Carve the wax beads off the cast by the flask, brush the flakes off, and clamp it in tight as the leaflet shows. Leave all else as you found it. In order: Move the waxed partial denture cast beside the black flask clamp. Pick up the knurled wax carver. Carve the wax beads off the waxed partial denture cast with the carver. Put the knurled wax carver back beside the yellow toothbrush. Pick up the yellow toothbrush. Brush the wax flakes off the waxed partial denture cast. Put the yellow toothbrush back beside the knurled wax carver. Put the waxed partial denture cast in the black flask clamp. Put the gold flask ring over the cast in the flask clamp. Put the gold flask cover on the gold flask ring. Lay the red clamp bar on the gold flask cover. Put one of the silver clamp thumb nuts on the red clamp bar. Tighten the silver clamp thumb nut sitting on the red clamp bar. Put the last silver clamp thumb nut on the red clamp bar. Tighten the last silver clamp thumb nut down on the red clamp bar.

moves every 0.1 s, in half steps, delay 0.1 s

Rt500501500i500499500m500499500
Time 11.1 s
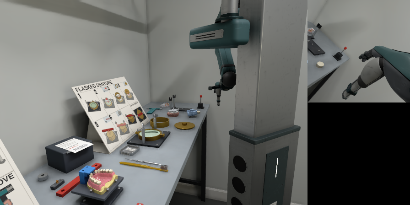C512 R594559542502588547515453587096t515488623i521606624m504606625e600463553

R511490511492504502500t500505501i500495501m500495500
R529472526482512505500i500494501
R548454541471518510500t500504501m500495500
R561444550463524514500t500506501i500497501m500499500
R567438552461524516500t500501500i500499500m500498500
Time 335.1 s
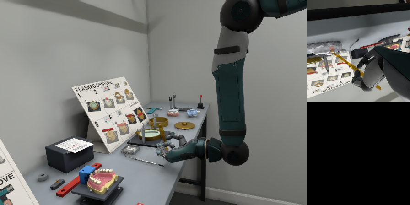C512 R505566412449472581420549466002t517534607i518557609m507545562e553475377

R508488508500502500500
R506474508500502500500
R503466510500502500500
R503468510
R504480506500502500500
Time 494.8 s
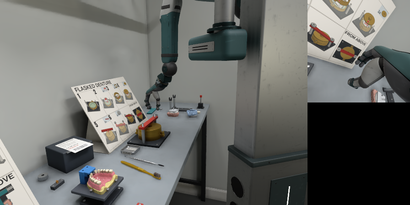C512 R498563522501600501431500573046t515516625i523576626m506577625e532424493

R513502621502518500500t500501500i500501500m500499500
R512516613502514500500
R512532597502512500500
R509544561m500501500
R505544524
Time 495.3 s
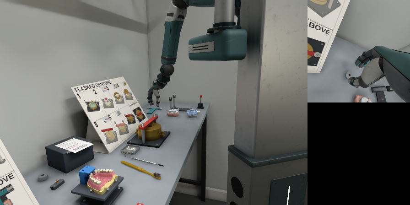C512 R501568551502600501442500582043t515518625i523576626m506576625e538435502

R502528504
R502510500
hold
hold
R500518498
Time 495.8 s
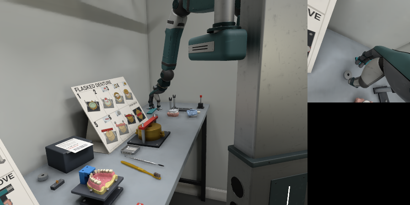C512 R501573552502600501442500582044t515517625i523576626m506576625e538439503

R500536500
R500542500
R500536500
R500530498
R500524500
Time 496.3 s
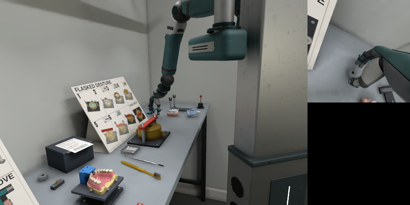C512 R501581552502600501442500582044t515517625i523576626m506576625e537447504

R500516500
hold
hold
hold
Rt500506500i500495500m500495500
R502500500
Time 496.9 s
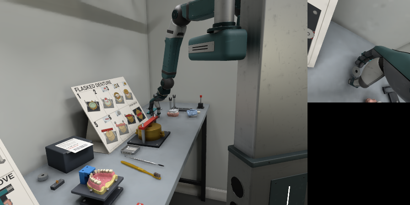C512 R501584552502600501442500582044t515518625i523576626m506576625e537449504

Ri500495500m500495500
Rt500505500i500495500m500495500
Rt500505500i500495500m500495500
Rt500505500i500494500m500495500
Rt500505500i500494500m500495500
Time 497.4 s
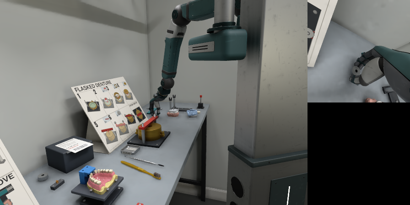C512 R501584552502600501442500582027t515526625i523568626m506567625e537449504

Rt500502500i500499500m500499500
Rt500509497i500497498m500497498
Rt501517495i499493498m500494497
Rt502521493i499490497m500491496
Rt502519494
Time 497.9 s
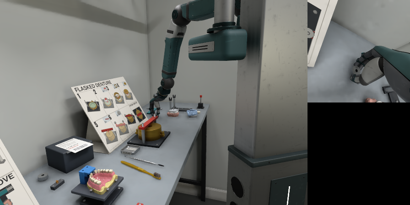C512 R501584552502600501442500582023t515528624i524566625m507566625e537449504

Rt501516495m499492497
Rt501513497i498492498m499494498
hold
hold
R500470498i499492498
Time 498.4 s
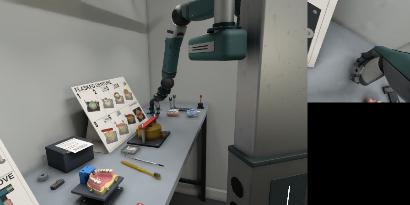C512 R501584552502600501442500582023t515528624i523566625m506566625e537449504

R500442494
R499432480t502515496
R500440460498496500500t502514496
R499456446500494500500t502516496i499491498m500493498
R500474438500494500500t502517494i499490497m500492497
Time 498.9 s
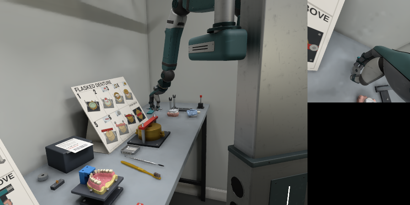C512 R501570546501600501441500581023t516528624i524566625m506565625e537434500

R500484436498494500500t502519494i499489497m500491497
R498484436498492500500
R500484436500492500500i498489497
R500484434500492500500t501516495i498490497m500493497
R500484434498492500500t501514496i498491498m500494498
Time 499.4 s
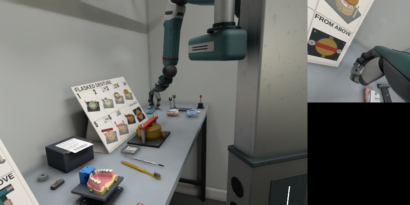C512 R501566529501600501436500577022t516528624i524566625m506565625e533426495

R498484434498490500500t501516495i498490497m500493497
R498484436500490500500t502518495m500492497
R498484434500490500500t502519494i499489497
R500484434498490500500
R500484434498490500500
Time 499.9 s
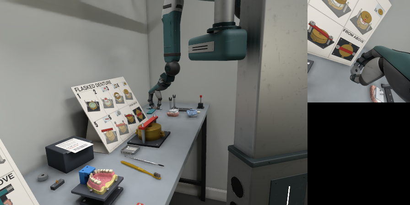C512 R501561512501600501429500570022t516528624i524566625m507565625e529420488

R498484434500488500500
R498484436500488500500
R500484434498488500500
R500484436498488500500
R497486442500488502500
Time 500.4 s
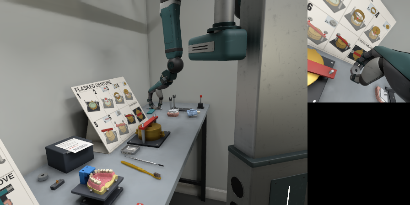C512 R501557495500600500422500562022t516528624i524566626m507565625e525416480

R499490452500490500500
R500494472
Rt501516495i498490497m499493497
R498500498500500500500t501513497i498492498m499495499
hold
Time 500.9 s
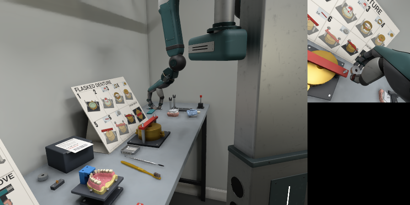C512 R501555487500600500418500557022t516528624i524566625m506565625e523415476

hold
Rm500495498
R498504496500498500500
R493512488500496500500
R491518483500496500500
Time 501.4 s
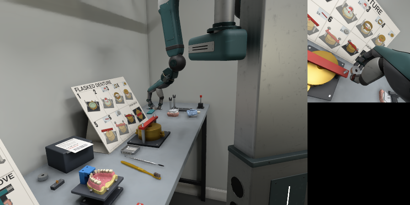C512 R501556486500600500418500557023t516528624i524566626m506565625e522416476

R493518486500496500500
R496516492
R498514496
R500514498
R500514500
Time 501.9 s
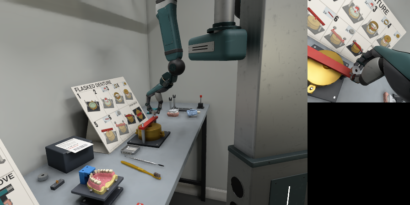C512 R500561483500600500416500555023t516528624i524566626m506565625e519420475

R500510500
hold
Rt501516495i499491497m500494498
Rt501514496i499492497m500495498
hold
R500502500t500507498i499496499m500498499
Rt500501500i500500501m500500501
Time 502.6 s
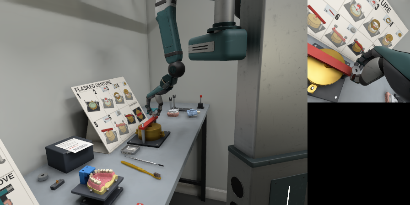C512 R499562483500600500416500555024t516527624i524566625m506565625e519422476

Rt500498500i500502500m500502500
Rt500496500i500504500m500504500
Rt500493500i500507500m500508500
hold
Rt500497500i500503500m500504500
hold
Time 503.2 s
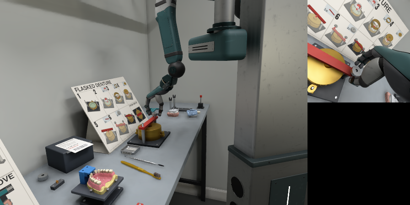C512 R499562483500600500416500555039t515520624i524573626m506573625e518422476

R496500504
R489502509
R482502507500498500500
R476500497500496500500
R470500494500494500500t500503500
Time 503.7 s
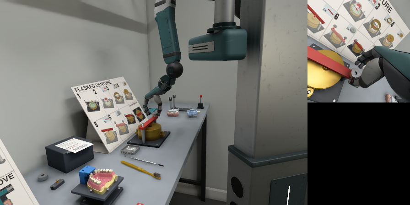C512 R496563484500600500415500553043t514515625i524573625m506574625e518422475

R468500500
R469500510t502510499
R471498520t500513499
R480500527502502502500t497516498
R490500531502504502500t493518498
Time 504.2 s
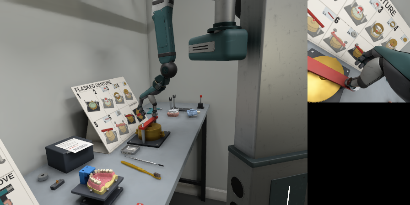C512 R490563486500600500415500553044t526514625i524573625m506574625e518422474

R504500528500506500500t491515498
R515500523500506500500t487509499
R523500511500504500500t489501500
R526500502502504500500t492497500
R525500491t499493501
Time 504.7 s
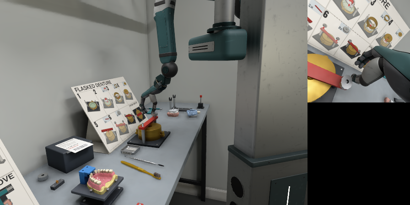C512 R494563491500600500418500557030t511529623i524573625m506574625e520422478

R521500483500500500500t503492501
R515500477500496500500t505492502
R508500470500494500500t507491502
R496500472500494500500t509492502
R483500477500494500500t511497501
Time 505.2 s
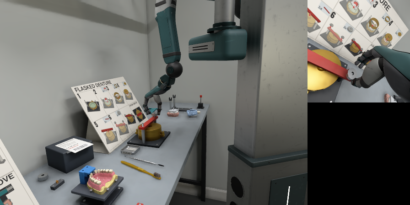C512 R497563485500600500416500554043t511516625i524573625m506574625e518422476

R475500489500494500500t510502500
R470500498500496500500t507505499
R471500508t503507499
R475498519t499508499
R483498525500504500500t497509499
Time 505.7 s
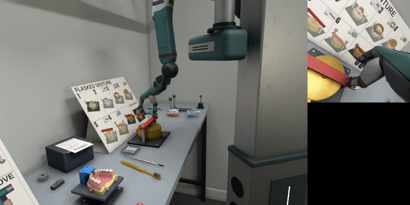C512 R491563485500600500414500552044t525515624i524573625m506574625e517422474

R494500530500506500500
R506500528500506500500t493506500
R517500521500506500500t491502500
R523502511500506500500t489497501
R528502502t487494501
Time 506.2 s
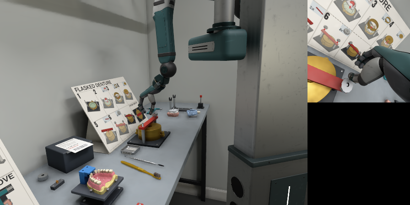C512 R492562491500600500418500557030t520529623i524573625m506574625e520422477

R529502490t489492501
R525502481t493490501
R517502475500498500500t498490501
R506500472500494500500t501493501
R493500476500492500500t504496501
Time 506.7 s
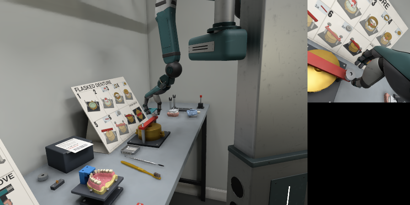C512 R497563487500600500417500556041t507518624i524573625m506574625e519422477

R483500479500494500500t506498501
R477500487500494500500t507501500
R472498496t508505500
R469498508t508509500
R471498518t505513500
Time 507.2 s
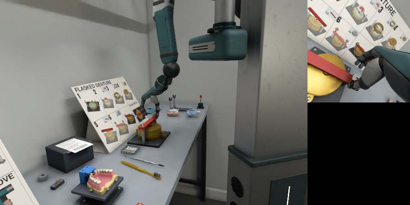C512 R492563484501600500414501552050t517508625i524573625m506574625e517422473

R480500527500502502500t501516499
R490500531502506502500t496517498
R504500530500506500500t494514498
R514500527500506500500t486510499
R523500513500506500500t489502500
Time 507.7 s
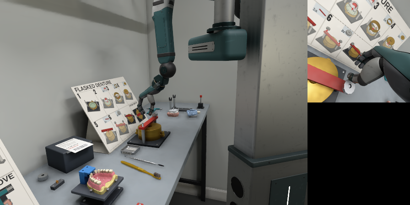C512 R491563491500600500417500556030t520529623i524573625m506574625e519422477

R528500502t491498500
R525500491t495496500
R523500483t497493501
R515500479500496500500t500492502
R508500472500494500500t503490502
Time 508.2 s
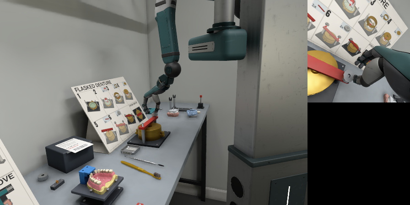C512 R497563489500600500417500556031t508527623i524573625m506574625e520422477

R496502472500494500500t506490502
R483502477500494500500t509494501
R475500487500494500500t510499501
R470498498500496500500t510503500
R469498510t507507500
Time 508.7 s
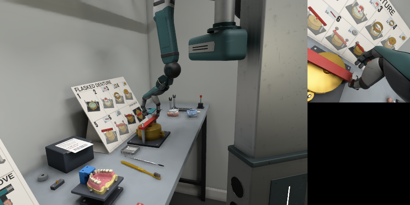C512 R494563483501600500414501552048t516511625i524573625m506574625e517422474

R473498518t504510499
R481498525500504502500t499513499
R490498531500506502500t496514499
R504500530500506500500t494512499
R514500527502506500500t490510499
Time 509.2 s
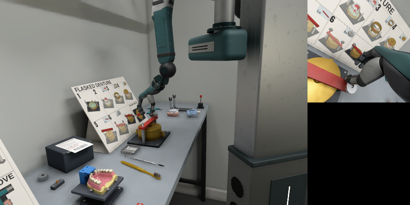C512 R490563489500600499417501555034t527525624i524573625m506574625e519422476

R523500515502504500500t490502500
R528500502500504500500t488497500
R527500492500502500500t489494501
R523502481t492491501
R515502477500496500500t496489502
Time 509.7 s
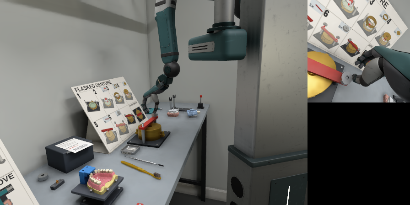C512 R496563490500600500418500557031t509527623i524573625m506574625e520422478

R506500472500494500500t501491502
R499500478500494500500t504492501
R497500488t507496501
Rt508499500
Rt507502500
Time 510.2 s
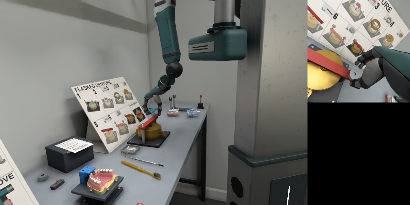C512 R497563485500600500416500554044t511515625i524573625m506574625e518422476

Rt506504500
R494500498500498500500t505505500
R484500491500496500500t504506500
R477500491500494500500t503508500
R470498498t502509499
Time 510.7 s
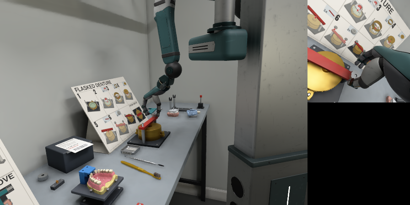C512 R495563484501600500415500552045t517514625i524573625m506574625e517422474

R469498510t501511499
R473498520t499512499
R482500527500502502500t495513499
R494500530500506502500t493510499
R506500528500506500500t491507499
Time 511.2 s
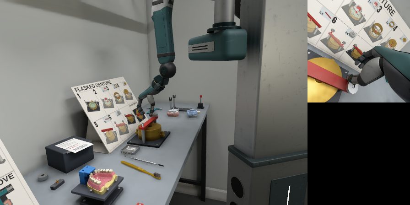C512 R490563488500600500416500554032t522526624i524573625m506574625e518422475

R517500521500506500500t491501499
R523500511500504500500t493498500
R526500503500504500500t498494501
R524500493t501492501
R523500483500500500500t502491501
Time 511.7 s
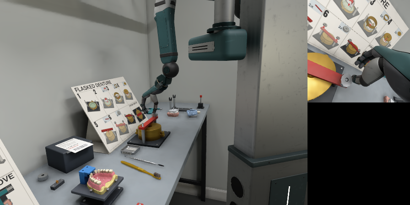C512 R495563491500600500418500558031t512528623i524573625m506574625e520422478

R517500475500496500500t503489501
R508500470500494500500t505489501
R496500472500494500500t509492501
R485500477500494500500t510497501
R479500485500494500500t508502501
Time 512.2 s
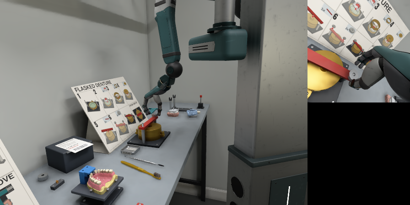C512 R496563484500600500415500553046t515513624i524573625m506574625e518422475

R474500495500494500500t504505500
R474500502t501506500
R475500511t499507500
R481500519500502500500t497508500
R488500527500504500500t495509499
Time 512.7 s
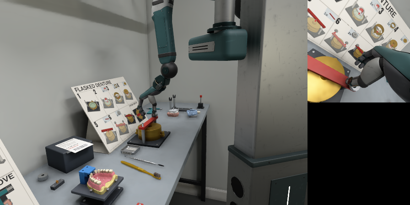C512 R490563485500600500414500552043t523516625i524573625m506574625e517422473

R498498530500506500500t493508499
R508500529500506500500t491506499
R517500521500506500500t489501500
R523500511500506500500t491498500
R526500503t493497500
